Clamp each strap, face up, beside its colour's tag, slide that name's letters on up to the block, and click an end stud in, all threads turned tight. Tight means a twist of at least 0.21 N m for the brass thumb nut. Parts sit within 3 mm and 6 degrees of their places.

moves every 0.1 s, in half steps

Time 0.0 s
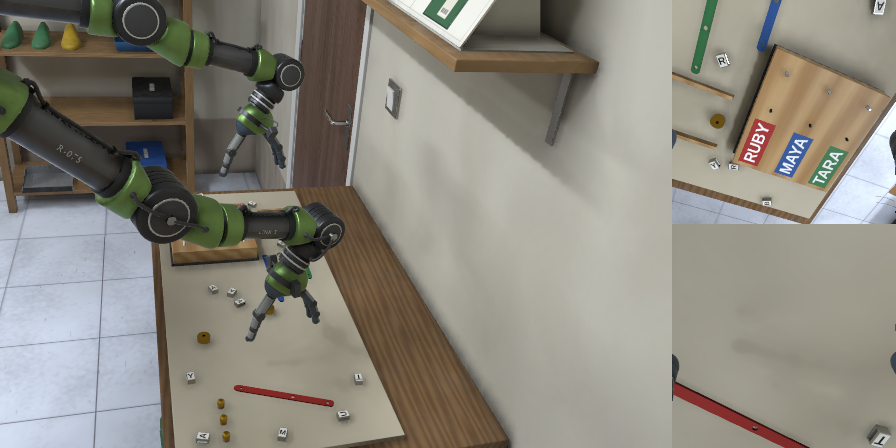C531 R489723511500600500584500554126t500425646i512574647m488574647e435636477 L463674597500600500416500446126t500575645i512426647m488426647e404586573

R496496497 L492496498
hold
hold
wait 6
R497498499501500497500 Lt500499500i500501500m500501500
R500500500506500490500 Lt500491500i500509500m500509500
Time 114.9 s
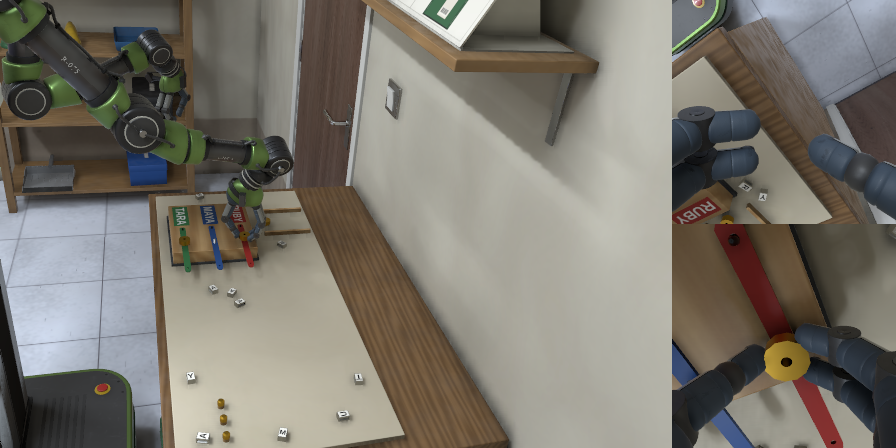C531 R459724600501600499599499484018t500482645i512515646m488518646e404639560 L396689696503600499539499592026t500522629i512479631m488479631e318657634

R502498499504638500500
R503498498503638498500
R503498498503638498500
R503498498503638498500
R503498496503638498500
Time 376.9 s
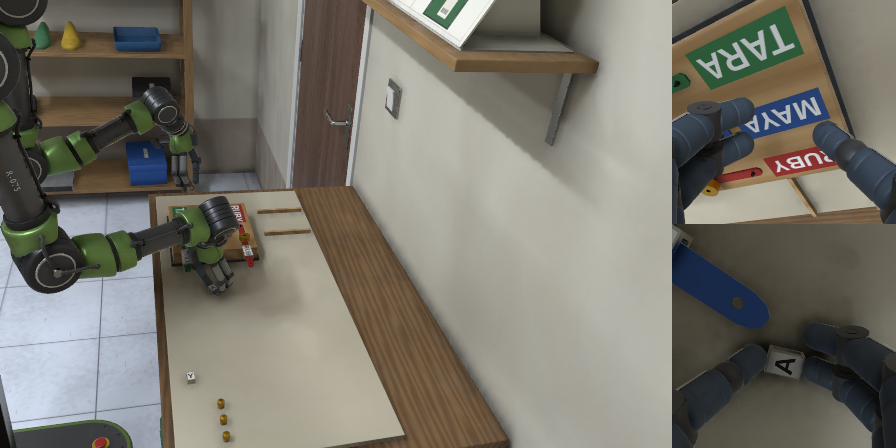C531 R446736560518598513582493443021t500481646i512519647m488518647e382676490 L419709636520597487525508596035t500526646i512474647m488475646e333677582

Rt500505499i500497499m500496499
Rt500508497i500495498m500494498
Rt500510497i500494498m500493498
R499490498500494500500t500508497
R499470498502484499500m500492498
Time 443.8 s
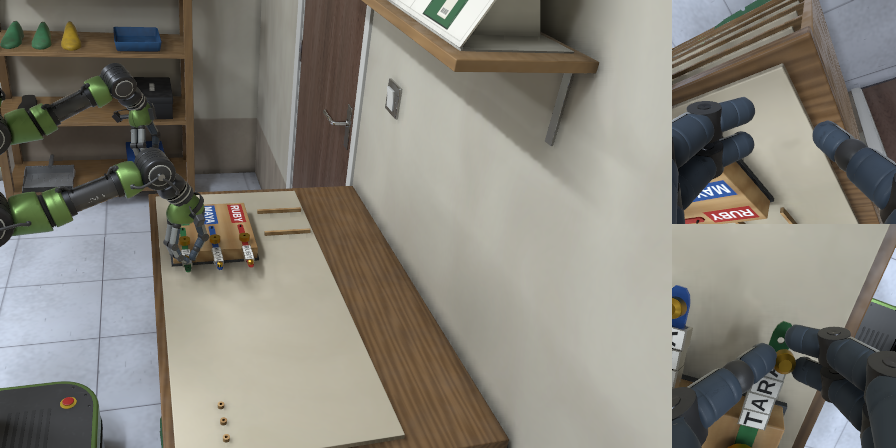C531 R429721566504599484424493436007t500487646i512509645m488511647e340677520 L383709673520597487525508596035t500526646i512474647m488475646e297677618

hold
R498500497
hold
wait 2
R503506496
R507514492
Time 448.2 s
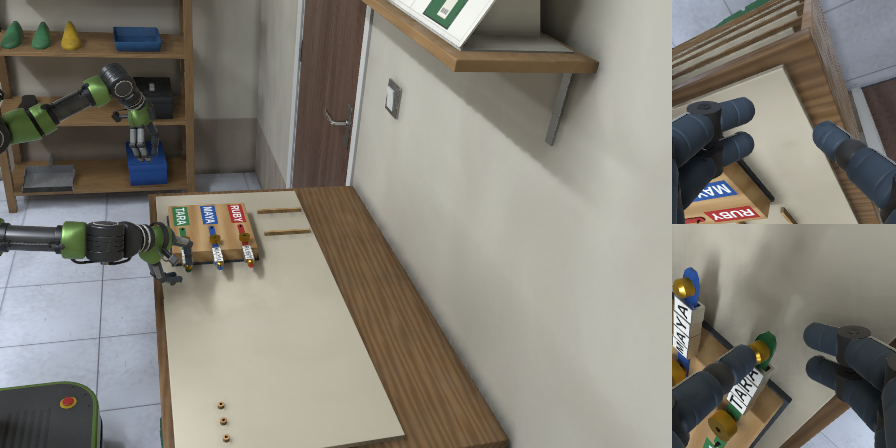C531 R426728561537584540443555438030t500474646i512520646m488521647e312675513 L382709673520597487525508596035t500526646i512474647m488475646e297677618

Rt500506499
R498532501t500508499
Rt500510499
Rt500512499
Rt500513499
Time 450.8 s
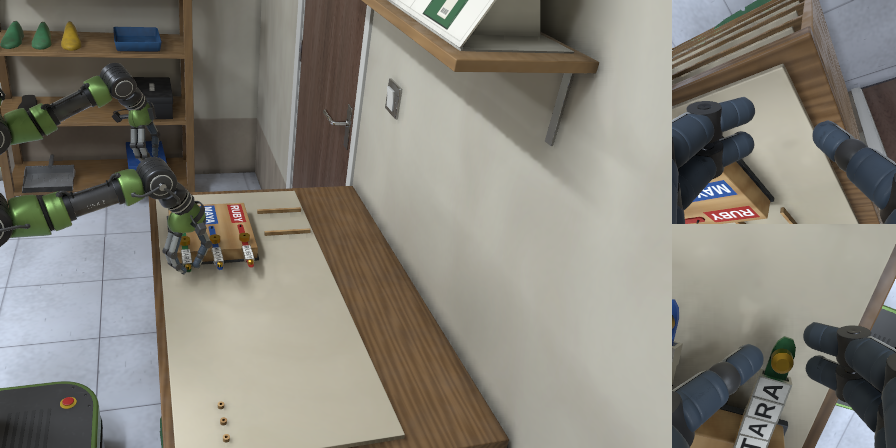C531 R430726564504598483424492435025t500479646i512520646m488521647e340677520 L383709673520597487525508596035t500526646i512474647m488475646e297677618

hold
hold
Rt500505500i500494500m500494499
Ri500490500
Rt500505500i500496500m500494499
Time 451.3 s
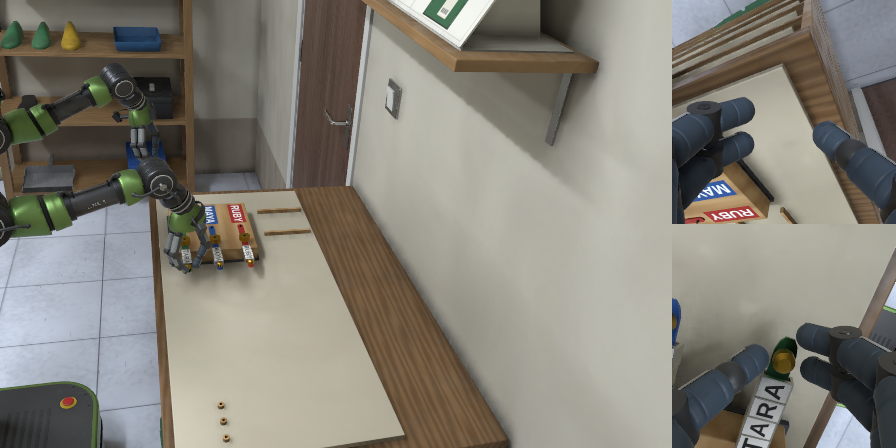C531 R430726564504598483424492435016t500483646i512514647m488516647e340677520 L383709673520597487525508596035t500526646i512474647m488475646e297677618

Rt500505500i500495500m500495500
Rt500505500i500497500m500495500
Rt500501500i500499500m500501500
Rt500503498i500498499m500499499
Rt500506497i500496498m500496498
Rt500505498i500497499m500497499
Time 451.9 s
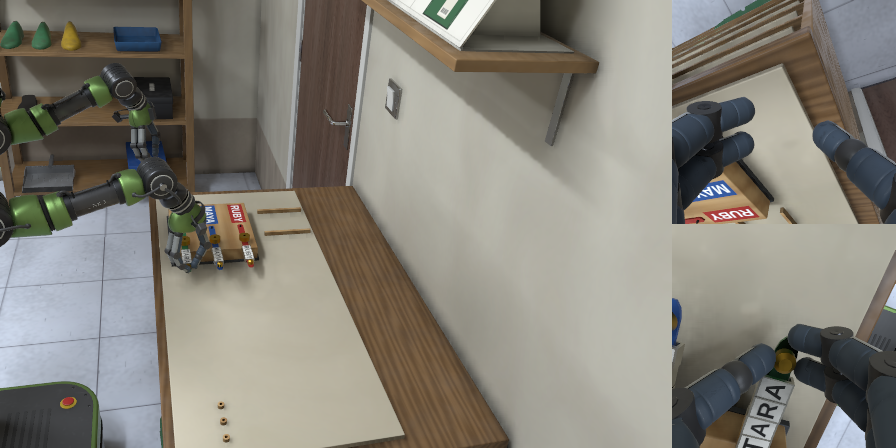C531 R431726565504598483424492435008t500487645i512510646m488513646e340677520 L383709673520597487525508596035t500526646i512474647m488475646e297677618

R499496498t500503499i500499500
Rt500503499
R498494497
R499494498t500502499i500501500m500499500
hold
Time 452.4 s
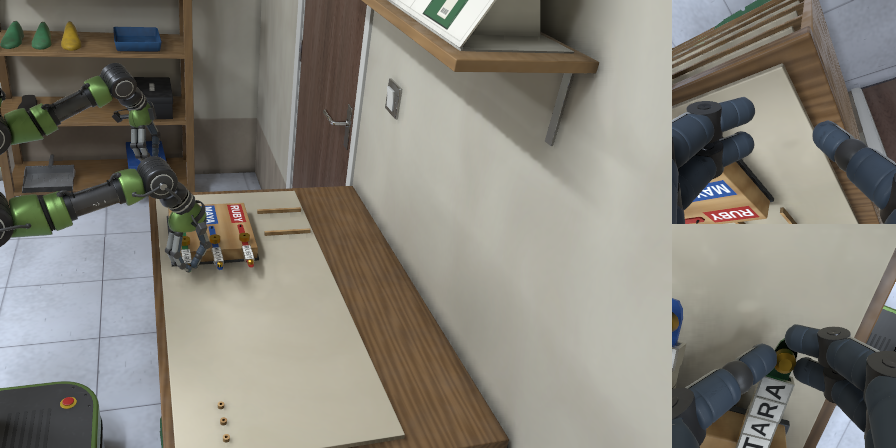C531 R431726564504598483424492435008t500487645i512510646m488513646e340677520 L383709673520597487525508596035t500526646i512474647m488475646e297677618

R497496499
hold
Rt500502500m500498499
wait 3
Rt500501500m500499500
Rt500501500m500499500
Rt500499500i500501500m500501500
Rt500497500i500503500m500503500
Rt500496500i500505500m500505500
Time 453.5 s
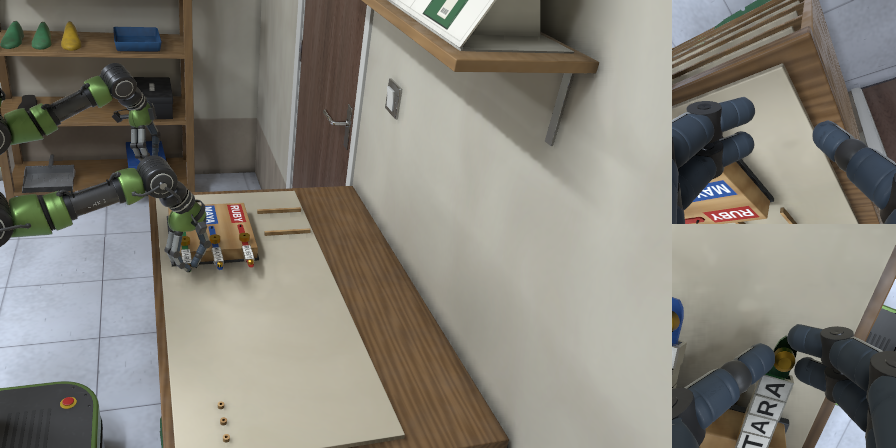C531 R431725564504598483424492435011t500485645i512512646m488514646e340677520 L383709673520597487525508596035t500526646i512474647m488475646e297677618

Rt500493500i500507500m500507500
Ri500507501m500505500
R499498498
Ri500503501
Ri500502500m500501500
hold
Ri500501500
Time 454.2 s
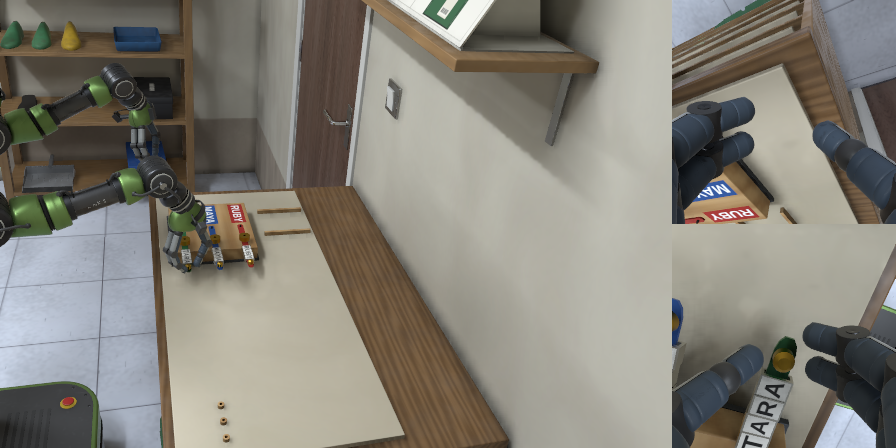C531 R431725564504598483424492435025t500479645i512520646m488520646e340677520 L383709673520597487525508596035t500526646i512474647m488475646e297677618

R497492499
R495476498
R484458493
R465442483
R442432470
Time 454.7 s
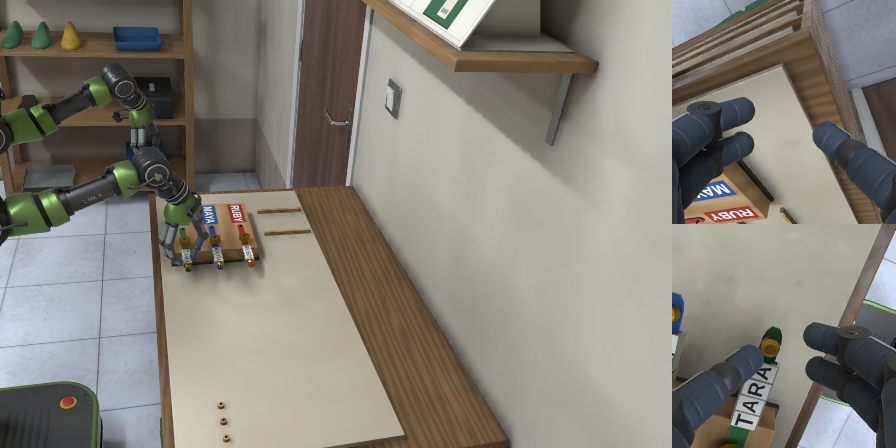C531 R427718563505598483424493435025t500479645i512520646m488520646e338677519 L383709673520597487525508596035t500526646i512474647m488475646e297677618

R418424459
R406422454
R406426454
R419438458
R439454468
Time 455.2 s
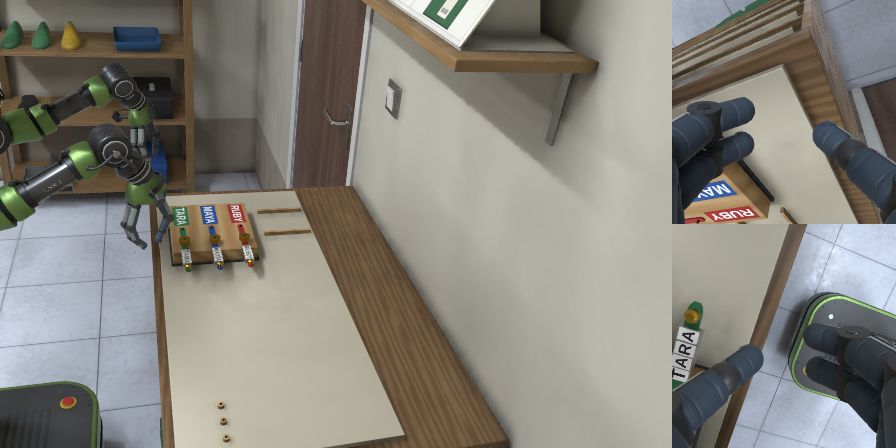C531 R409703554505599484424493435025t500479645i512520646m488520646e325677511 L383709673520597487525508596035t500526646i512474647m488475646e297677618

R461470478
R478484489
R491492496
hold
hold
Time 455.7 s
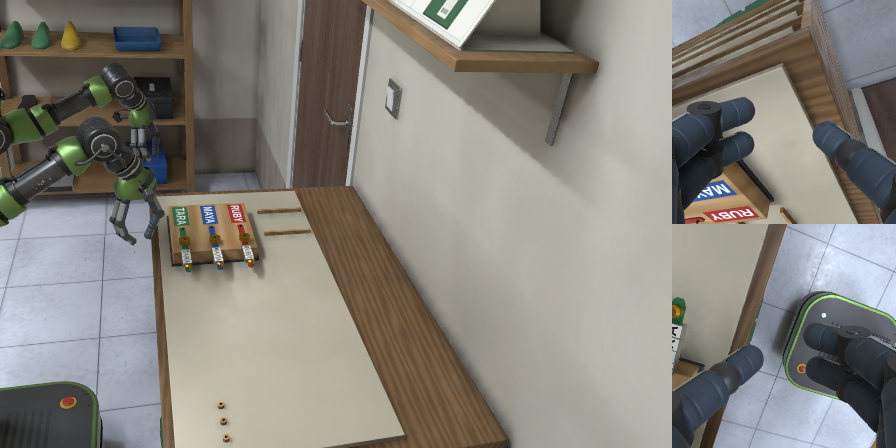C531 R406700552505598483424493435025t500479645i512520646m488520646e321677509 L383709673520597487525508596035t500526646i512474647m488475646e297677618

hold
hold
hold
hold
hold
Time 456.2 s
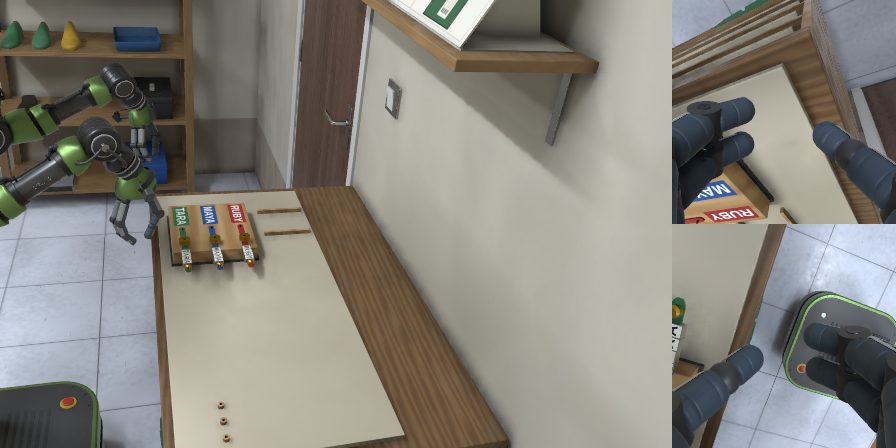C531 R406700552504598483424492435025t500479645i512520646m488520646e321677509 L383709673520597487525508596035t500526646i512474647m488475646e297677618

done
